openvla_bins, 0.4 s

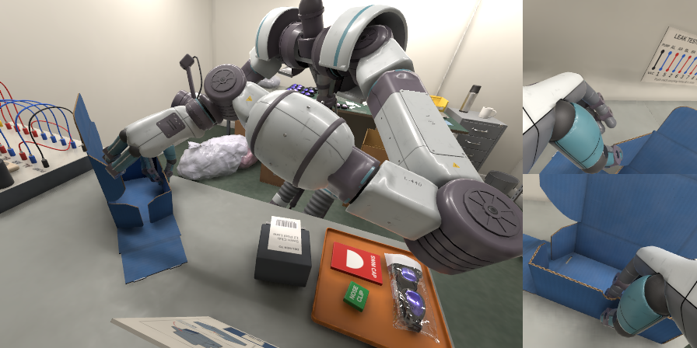R -323 16 778, 4 95 30, -87 18 -46, 0, tips 21 48 153, 30 65 154, 6 66 155. L -279 -35 495, -74 38 56, 36 -47 80, 31, tips 21 -32 153, 30 -83 155, 6 -84 154. Base. Camera 491, 9 -85 -51

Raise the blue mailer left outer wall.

117 129 124 128 128 128 0 128 128 128 128 128 128 128 128 128 107 131 122 128 128 128 65 128 128 128 128 128 128 128 128 128 128 128 128
